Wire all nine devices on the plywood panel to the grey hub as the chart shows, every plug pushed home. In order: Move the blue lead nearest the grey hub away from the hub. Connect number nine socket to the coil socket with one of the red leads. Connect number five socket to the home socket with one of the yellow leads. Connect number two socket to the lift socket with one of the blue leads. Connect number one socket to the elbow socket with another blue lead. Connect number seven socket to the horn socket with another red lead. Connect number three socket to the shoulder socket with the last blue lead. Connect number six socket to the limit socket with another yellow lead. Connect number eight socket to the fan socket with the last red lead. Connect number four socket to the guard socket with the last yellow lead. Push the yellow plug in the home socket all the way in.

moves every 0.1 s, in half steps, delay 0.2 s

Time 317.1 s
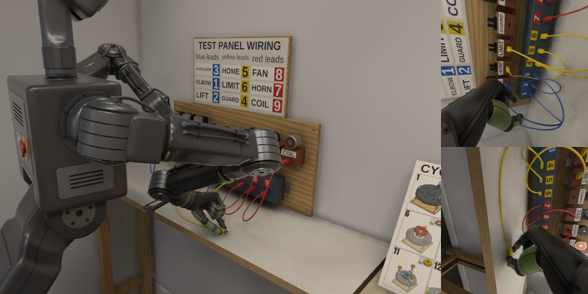C515 R503623481566571476535500594003t519534623i516561625m506545563r490543556l478542551e521554435 L458579551463572559415499448016t515475625i515431626m506457574r490459566l479461560e408509559

hold
R501498498
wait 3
Rt500505499i501494499l500500501
Rt500503499i500497499
Rt500499500i500500499l500500499
Rt500498500i500502500l500500499
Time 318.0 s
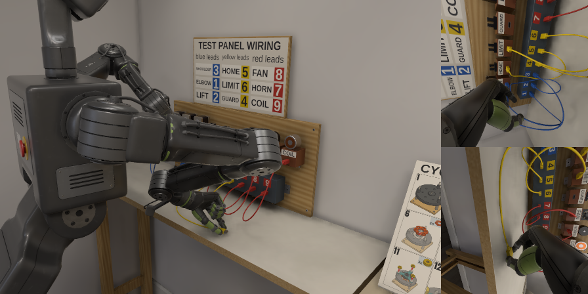C515 R503623481566571476535500594004t519534623i516561625m506545563r490543556l478542551e521553435 L458579551463572559415499448016t515475625i515431626m506457574r490459566l479461560e408509559

Rt500496500i500504500
Rt499494500i500506500m500499503r500499502l501499502
Rt498494501m500500504r500499504l501498505
Rt498496501m500499507r500497505l501499504
Rt498498500m500500504r500499506l501498504
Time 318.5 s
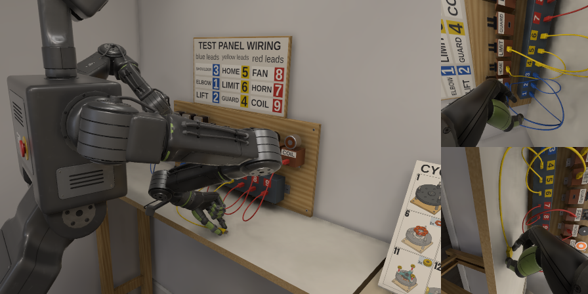C515 R503623481566571476535500594010t518530624i516565625m506545564r490542556l478541551e521553435 L458579551463572559415499448016t515475625i515431626m506457574r490459566l479461560e408509559

Rm500498505l501499504
Rt499499500m500499504r500501503l501500504
Rr500500502l500500502
Rr500500502l500500501
Rm500501501
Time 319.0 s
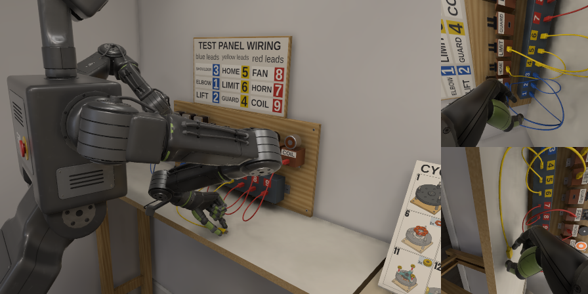C515 R503623481566571476535500594015t516526624i516569625m506543572r490541564l479539558e521554435 L458579551463572559415499448016t515475625i515431626m506457574r490459566l479461560e408509559

Rr500500501
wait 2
R499480497
R499460497
R501450498
R501452498
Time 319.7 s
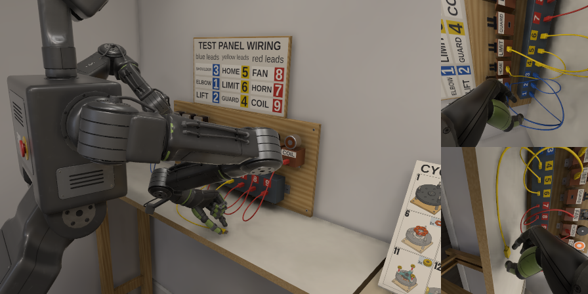C515 R503621480566571476535500594016t515525624i516569625m506544574r490540566l479539559e522553435 L458579551463572559415499448016t515475625i515431626m506457574r490459566l479461560e408509559

R499464497
R499480497
R500490500
hold
hold
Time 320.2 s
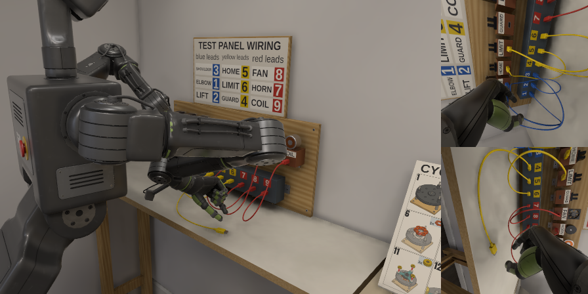C515 R503612481566571476535500594016t515525624i516569625m506544574r490540566l479539559e524547433 L458579551463572559415499448016t515475625i515431626m506457574r490459566l479461560e408509559

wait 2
R495526501503508499500e488518516
R490550506503514499500
R490550506501512498500
R494538503501508498500
R496528500503504499500
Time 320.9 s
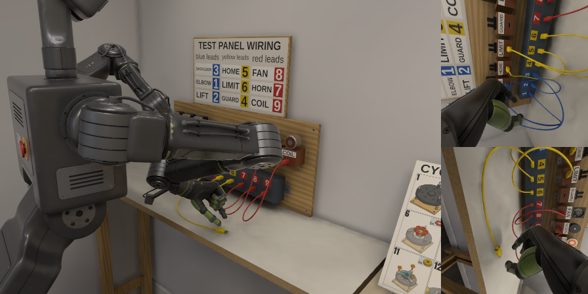C515 R502617481565571473540499592016t515525624i516569625m506544574r490540566l479539559e521551436 L458579551463572559415499448016t515475625i515431626m506457574r490459566l479461560e408509559

R497520498
R499510497
hold
Rt502503500i500498500
Rt502508499i501494499m500500498r500500498l500501498
